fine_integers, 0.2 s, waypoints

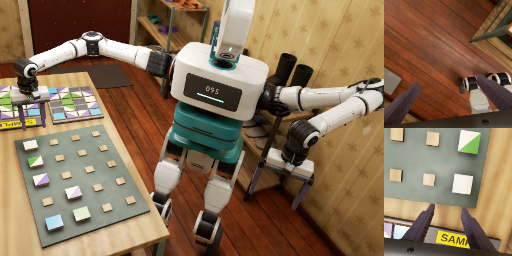R 305 -643 70, 0 0 -100, 74 -67 0, 60. L 374 303 216, 0 0 -100, 0 -100 0, 128. Base. Camera 1161 149 971, -79 -15 -60, -31 94 17
30476,-64281,6952,-28721,-12716,38,5990,37421,30298,21606,-31411,-16,-15,12800,0,0,0

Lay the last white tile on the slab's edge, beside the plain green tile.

34357,-62469,6618,-28634,-12964,-8,5990,37425,30313,21581,-31414,-16,-10,12800,1,-2,0
